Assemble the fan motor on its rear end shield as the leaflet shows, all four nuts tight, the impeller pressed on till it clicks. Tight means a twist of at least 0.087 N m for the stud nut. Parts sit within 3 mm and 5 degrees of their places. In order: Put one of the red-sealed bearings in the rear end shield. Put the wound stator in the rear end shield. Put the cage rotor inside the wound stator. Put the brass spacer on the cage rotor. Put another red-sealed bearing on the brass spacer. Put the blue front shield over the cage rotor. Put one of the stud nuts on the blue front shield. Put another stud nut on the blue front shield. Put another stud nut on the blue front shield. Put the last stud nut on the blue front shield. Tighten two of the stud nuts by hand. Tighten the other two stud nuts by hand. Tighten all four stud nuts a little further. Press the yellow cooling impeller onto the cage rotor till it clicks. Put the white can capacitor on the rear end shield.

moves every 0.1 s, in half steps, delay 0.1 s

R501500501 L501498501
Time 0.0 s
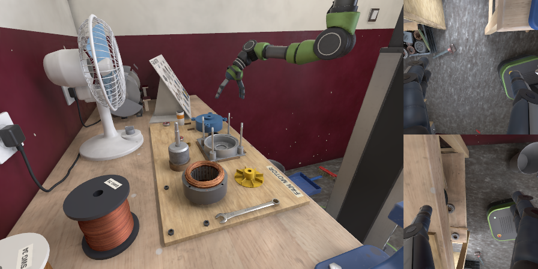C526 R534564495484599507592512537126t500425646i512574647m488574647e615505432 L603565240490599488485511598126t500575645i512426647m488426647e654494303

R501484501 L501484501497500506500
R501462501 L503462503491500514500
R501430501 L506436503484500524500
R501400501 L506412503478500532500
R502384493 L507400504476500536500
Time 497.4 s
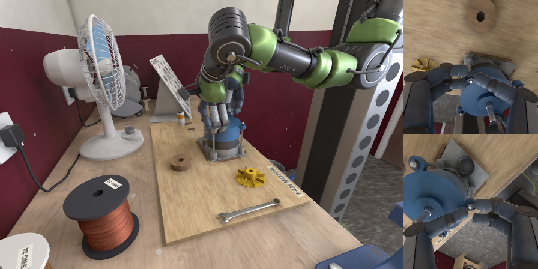C526 R522554392498600495547506588007t500487629i512513631m488510629e582521477 L504554365498600505459495591009t500514630i512488630m488487631e593516372

Ri500501500
Li500499500
R501500501
hold
hold
L501498501499468499500t500499500i500501500m500501500
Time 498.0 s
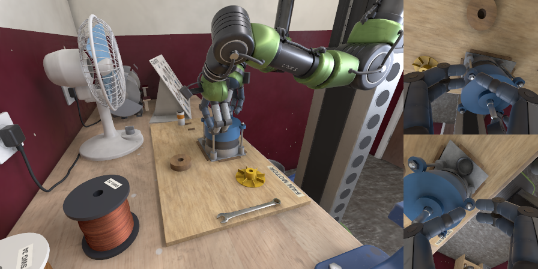C526 R522553393497600496548505588014t500484629i512515631m488515631e583521477 L505553365498600505459495591014t500516630i512485631m488485631e594516372

L500498500497436500500t500496498i500503499m500502499
L503498500499412501500t500499500i500501500m500501500
L504498499499406501500i500501500m500501500
L506498500500404503500
L506498500500408503500
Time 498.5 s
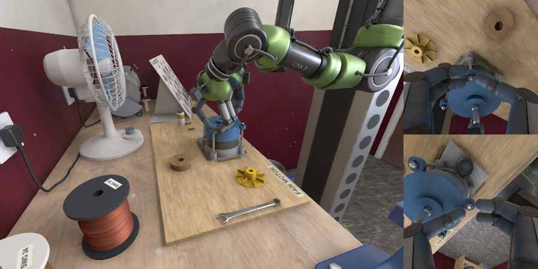C526 R522553393497600496548505588014t500484629i512515631m488515631e583521477 L505553365497600503420496559011t500514629i512487631m488486630e601519375

L504498502500436503500
hold
hold
hold
hold
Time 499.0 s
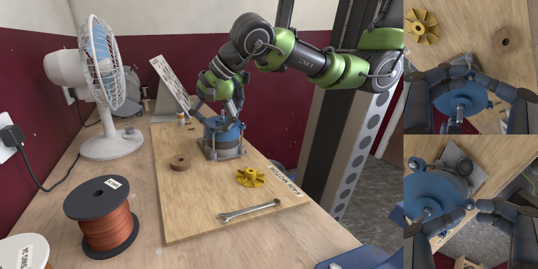C526 R522553393497600496548505588014t500484629i512515631m488515631e583521477 L505553364495600501404495528011t500515630i512487631m488487630e607520377

L501502501t500497500i500502500m500502500
L501506501t500494497i500504498m500504498
L503504500500498500500t500497500i500503500m500503500
L503502500t500495500i500505500m500504500
Lm500504501
Lt500502501i500505501m500504501
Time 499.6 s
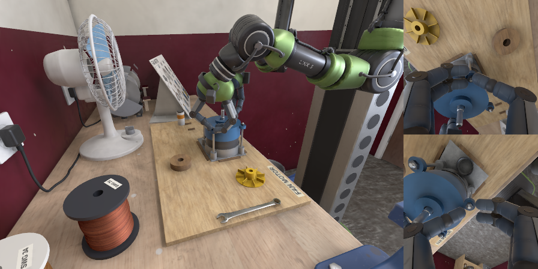C526 R522553393497600496548505588014t500484629i512515631m488515631e583521477 L505554364495600501404495527003t500511629i512490630m488490630e607520377

Lt500498499i500501499m500502499
Lt500496498i500502499m500503498
hold
Lm500503498
Lt500496498i500501499m500504498
L503500503500504500500i500501499m500505498
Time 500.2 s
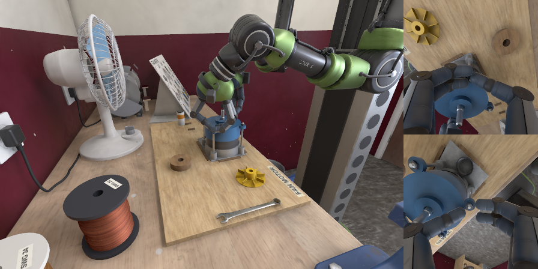C526 R522553393497600496548505588014t500484629i512515631m488515631e583521477 L505554364495600501404495527000t500508629i512494630m488490631e607520377

L503500503500516500500t500495498i500502499
L500500503500530500500t500495497m500506497
L500500503500540500500
L500500503500544500500t500494496i500502499m500507496
L500500503500532500500m500508496
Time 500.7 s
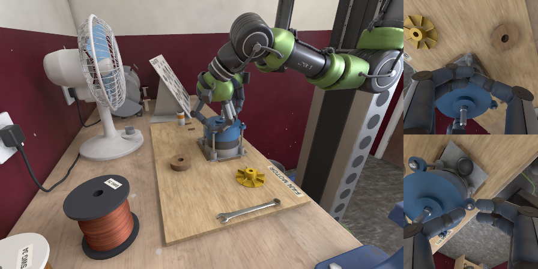C526 R522553393497600496548505588014t500484629i512515631m488515631e583521477 L505554364495600502409495540000t500508629i512496629m488490631e605520377

Lt500493496i500502499
Li500502499m500509495
hold
Lt500492495i500502498m500510494
hold
L501500501500508500500t500491494i500503498m500511494
L501500501500524500500
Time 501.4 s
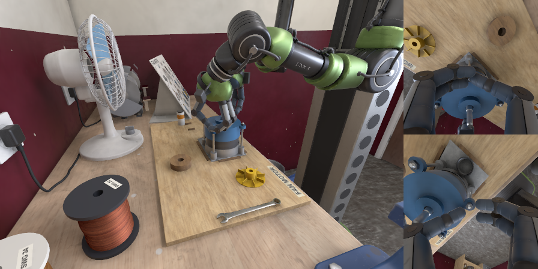C526 R522553393497600496548505588014t500484629i512515631m488515631e583521477 L505554365496600503415495553000t500508628i512498627m488490631e603519376

L501500501500538500500
L500500503499544501500t500489493i500503498m500512493
L503500503500538500500
L503500503500524500500i500504498m500513492
hold
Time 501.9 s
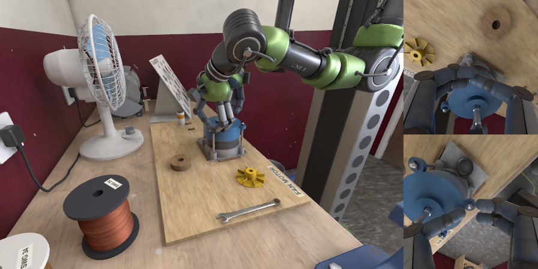C526 R522553393497600496548505588014t500484629i512515631m488515631e583521477 L504554365496600503430495571000t500508628i512499627m488489631e600518374

Lt500488492m500515491
hold
Lt500487491i500504497
hold
L504500502500508500500t500486491i500505497m500516490
L503500503500516500500
L501502501500524500500t500485489i500505496m500517489
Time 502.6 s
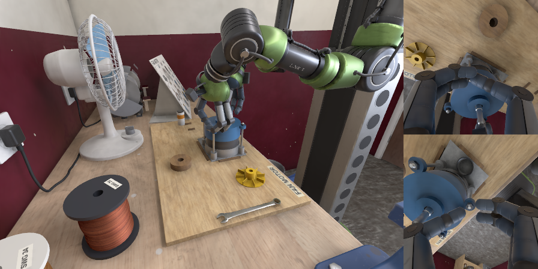C526 R522553393497600496548505588014t500484629i512515631m488515631e583521477 L504554365497600504434495575000t500508628i512500627m488489631e599518374

L503502503500524500500
L504500502500518500500t500484488i500506495m500518488
L504500502
Li500507495m500519487
hold
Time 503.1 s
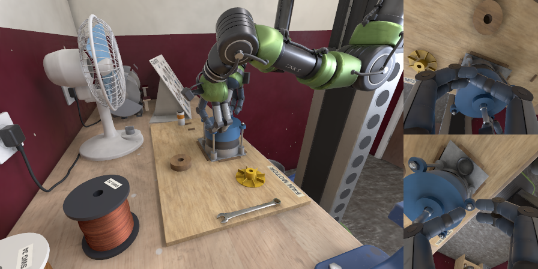C526 R522553393497600496548505588014t500484629i512515631m488515631e583521477 L504554365497600504445495583000t500507628i512500627m488489631e596517373

Lt500483488m500520487
hold
L501498501t500482487i500508495m500521486
hold
Lt500481486i500508494m500522485
hold
Lt500481485i500509493m500523484
hold
Lt500480484i500510492m500524483
hold
Lt500485489i500507495m500518489
Lt500495497i500502498m500506497
Lt500501500i500499500m500499500
Lt500503500i500497500m500498500
Lt500504500i500497500m500496500
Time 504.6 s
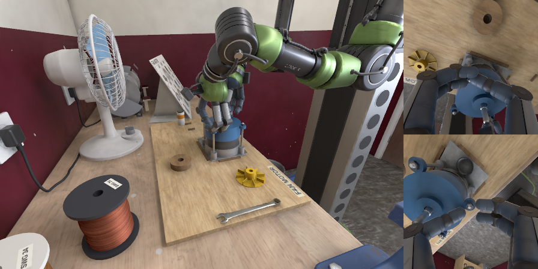C526 R522553393497600496548505588014t500484629i512515631m488515631e583521477 L504554365497600504445495584000t500507628i512501628m488489632e596517373

Lt500504500i500496500m500495500
Li500495500m500497500
Li500493501m500499500
Lt500504500i500490502m500499499
L504498502t500504501i500491503m500500499
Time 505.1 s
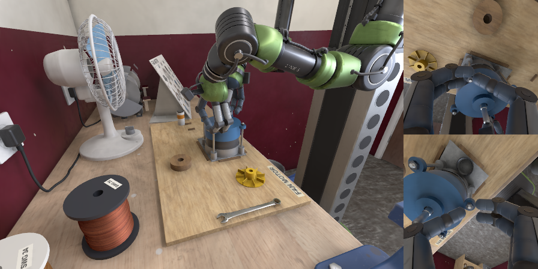C526 R522553393497600496548505588014t500484629i512515631m488515631e583521477 L504554365497600504445495584005t500512629i512495628m488485632e596517373

L507496502
hold
Li500498501
hold
Li500499500
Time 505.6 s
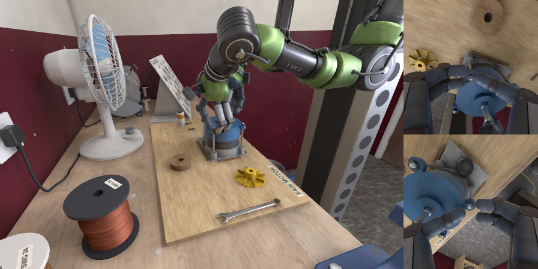C526 R522553393497600496548505588014t500484629i512515631m488515631e583521477 L505553365497600504445495584013t500516629i512485631m488484631e597517373

hold
Lt500499500i500501500m500501500
L503498500500474500500t500498499i500502499m500502499
L504498499499438501500t500494497i500505498m500505498
L504498499499406501500t500499500i500501500m500501500
L507498499499390501500t500501501
L506496500500410503500i500498501m500499501
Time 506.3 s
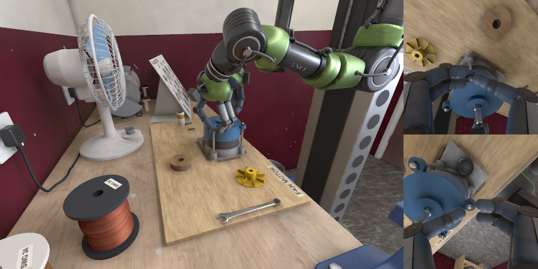C526 R522553393497600496548505588014t500484629i512515631m488515631e583521477 L505554365497600503423496564007t500512628i512488629m488488630e601519375

L503496503500446503500
hold
hold
hold
L503500500
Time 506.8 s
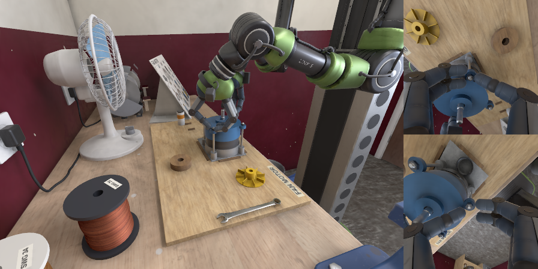C526 R522553393497600496548505588014t500484629i512515631m488515631e583521477 L505553365495600501404495528011t500514629i512487630m488487630e607520377

hold
hold
L503498500
hold
L503498500
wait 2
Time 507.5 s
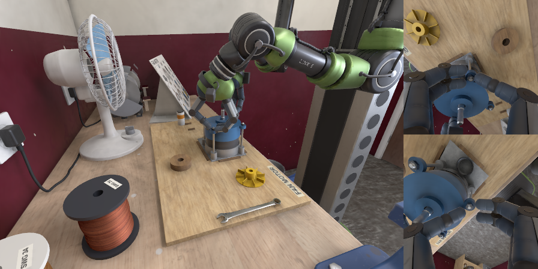C526 R522553393497600496548505588014t500484629i512515631m488515631e583521477 L505553364495600501404495529011t500514629i512487630m488487630e607520377

L503502503
L501504501t500495497i500504498m500504498
L501504501t500497500i500503500m500503500
Lt500496500i500504500m500505500
Lt500497501i500504501m500504501
Lt500501501i500504501m500504501
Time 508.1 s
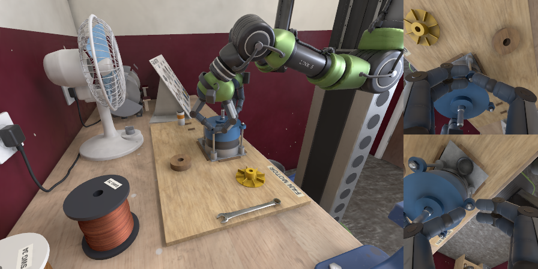C526 R522553393497600496548505588014t500484629i512515631m488515631e583521477 L505554364495600501404495529003t500511629i512490630m488490630e607520377

Li500505500m500499500
Lt500497498i500502499m500503498
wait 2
Lt500497499
L501500501500502500500i500501499m500504498
L501500501500516500500t500496498
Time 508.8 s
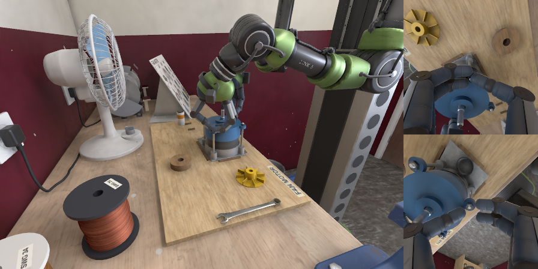C526 R522553393497600496548505588014t500484629i512515631m488515631e583521477 L505554364495600501404495529000t500509628i512494630m488491631e607520377

L501500501500530500500m500505498
L501500501500540500500i500501499
L500500503500542500500t500495497i500502499m500506497
L500500503500532500500t500494497
Lm500507496
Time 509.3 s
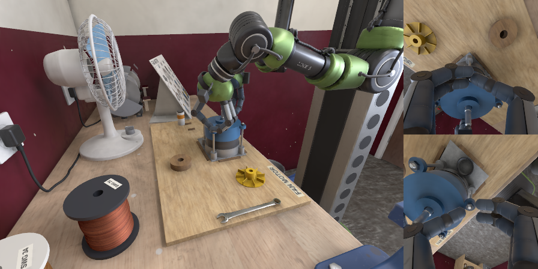C526 R522553393497600496548505588014t500484629i512515631m488515631e583521477 L505554364495600502413495550000t500509628i512496628m488491631e605520376

Li500502499
Lt500493496m500508496
Li500502499m500509496
Lt500492495i500502499m500509495
L504500502500504500500
L503500503500512500500t500491495i500502499m500510495
L503500503500520500500
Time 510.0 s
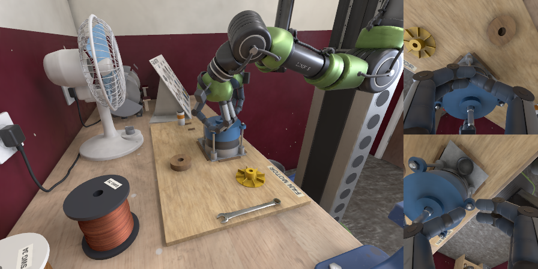C526 R522553393497600496548505588014t500484629i512515631m488515631e583521477 L505554364495600503416495554000t500508628i512498627m488490631e603519376

L503500503500526500500t500490494i500503499m500511494
L503500503500522500500
L503502503500514500500t500489493i500503498m500513493
hold
Lt500488492i500503498m500514492
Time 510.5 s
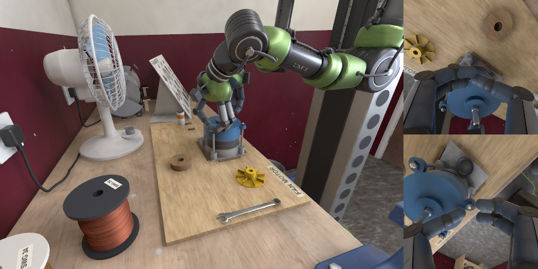C526 R522553393497600496548505588014t500484629i512515631m488515631e583521477 L505554365496600503425495566000t500508628i512499627m488490631e601519375

hold
Lt500487491i500504497m500515491
L504502502500502500500
L504502502500510500500
L504500502500518500500t500486490i500505497m500516490
L503502503500524500500
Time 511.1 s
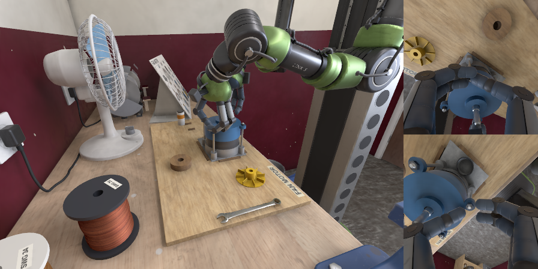C526 R522553393497600496548505588014t500484629i512515631m488515631e583521477 L505554365496600504427495568000t500508628i512500627m488490631e601519374

L501502501500524500500
L503502500499518501500t500485489i500505496m500517489
hold
Lt500484488i500506496m500518488
hold
